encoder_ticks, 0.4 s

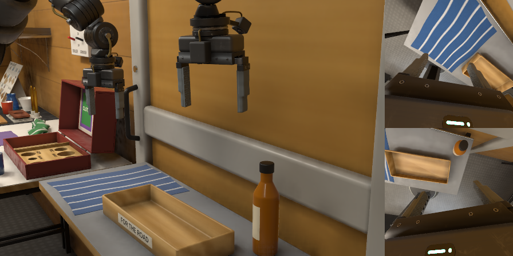R joints -13 126 11 116 -67 27 122, 399 -506 317, 5 0 -100, 14 -99 1, 110. L joints 125 -12 -134 89 -38 35 -158, 521 -17 221, 0 0 -100, 15 -99 0, 94. Torso joints 811. Base. Camera -242 -1044 462, 72 66 -22, 67 -74 -2
1903,3480,2174,3367,1287,2357,3436,110,3467,1916,518,3062,1616,2441,252,94,811,0,0,2048

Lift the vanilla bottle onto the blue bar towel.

1995,3407,2118,3412,1310,2270,3159,107,3367,2055,555,3107,1503,2322,442,67,812,0,0,2048
